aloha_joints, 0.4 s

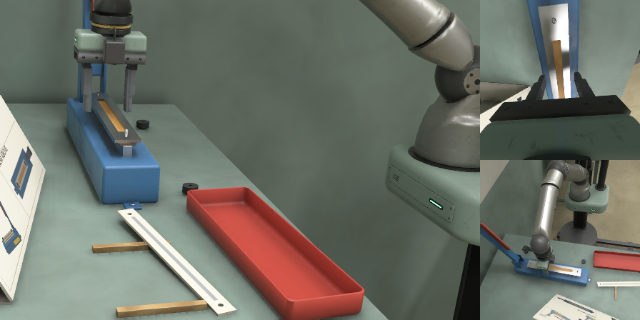R joints 16 48 19 63 -15 71 -88, 691 -70 97, 0 0 -100, -100 -1 0, 56. Torso joints 444. Camera 916 1164 422, -34 -89 -31, -94 33 9
[0.279, 0.837, 0.332, 1.104, -0.261, 1.238, -1.541, 0.51, 0.444]

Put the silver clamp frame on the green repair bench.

[0.279, 0.832, 0.333, 1.098, -0.259, 1.249, -1.543, 0.27, 0.444]
